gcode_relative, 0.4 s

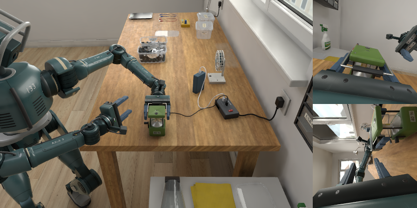R 355 327 154, -27 96 -6, 21 0 -98, 54. L 436 416 88, 70 -71 -4, -72 -70 0, 84. Camera 1038 -123 761, -60 53 -60, 69 73 -3

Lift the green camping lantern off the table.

T2 G91 G1 X0.0 Y0.0 Z0.0 A0.0 B0.0 C0.0 S25.5
